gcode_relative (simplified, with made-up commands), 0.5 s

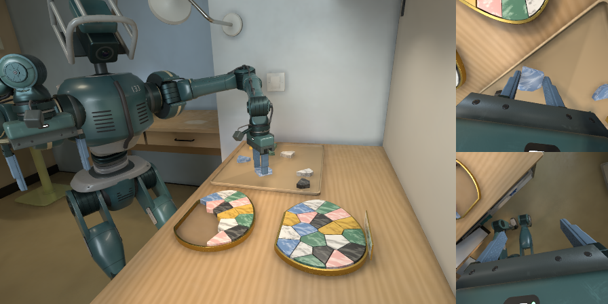R 340 -257 229, 0 0 -100, 0 -100 0, 110. L 443 297 70, 0 1 -100, -91 42 1, 46. Base. Camera 980 -355 444, -68 64 -35, 70 71 -7

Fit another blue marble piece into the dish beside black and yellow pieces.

T2 G91 G1 X0.3 Y-137.0 Z-0.2 A-0.3 B-0.4 C1.0 S42.0
